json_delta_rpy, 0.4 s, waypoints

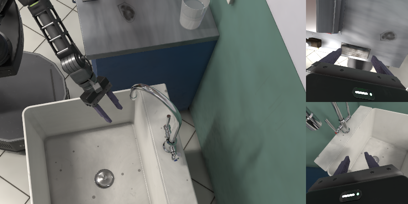R 491 -526 957, 43 -47 -77, -74 -67 0, 56. L 549 198 1067, 0 0 -100, 0 -100 0, 110. Camera 410 -1084 2291, 16 39 -91, 97 -23 8

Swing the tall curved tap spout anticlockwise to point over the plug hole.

{"right": {"position": {"x": 41.7, "y": 34.9, "z": 130.3}, "rotation": {"roll": -1.6, "pitch": -1.6, "yaw": 1.5}}, "left": {"position": {"x": -0.3, "y": 0.3, "z": 0.1}, "rotation": {"roll": -0.1, "pitch": -0.1, "yaw": 0.0}}}
